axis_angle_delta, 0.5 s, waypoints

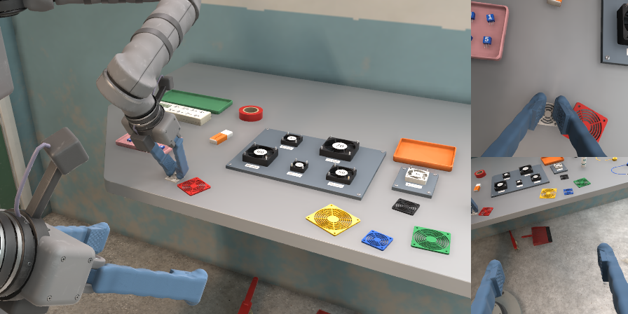R 546 -272 192, 31 75 -58, 93 -37 1, 124. L 396 212 20, 13 44 -89, 96 -28 0, 10. Camera 747 -659 537, -22 86 -47, 97 24 -1

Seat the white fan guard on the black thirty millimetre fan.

right position: 0.0 0.0 0.0; rotation: 0.88 -0.24 -0.42 0.1
left position: -2.6 -6.0 -0.5; rotation: 0.31 -0.05 0.95 6.4
